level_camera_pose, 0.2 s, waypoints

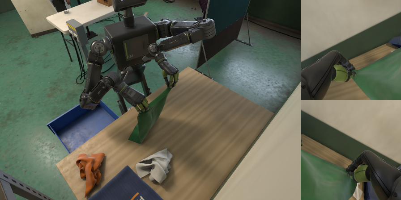R -57 747 602, 41 91 -5, 69 -34 -64, 0, tips 10 40 124, 22 50 126, 4 57 125, -12 47 122, -27 49 109. L 77 747 747, 8 91 -40, -70 34 63, 0, tips 16 -38 126, 20 -54 127, 5 -52 127, -13 -46 122, -27 -49 109. Base. Camera 1849, -3 76 65, 100 5 0
R486687401541591495569466436000t500500500i500500500m500500500r500500500l500500500 L519687437508591460430534563000t500500500i500500500m500500500r500500500l500500500 B500500500

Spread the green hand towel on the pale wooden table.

R489683403542590494568464436000t506517494i498487496m500496498 L523683439509591458431536563000t500479492i499516494m500506497
